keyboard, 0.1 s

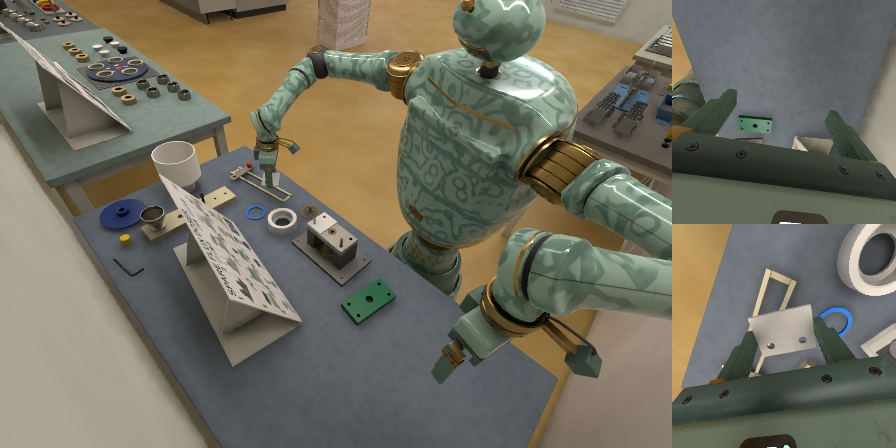R -168 700 862, -1 100 0, 2 0 -100, 69. L 231 464 190, 1 100 -1, -86 0 -51, 110. Base. Camera 792, 5 73 69, 100 -7 0

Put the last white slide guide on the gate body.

R> d15 r8 s16 q10 x10
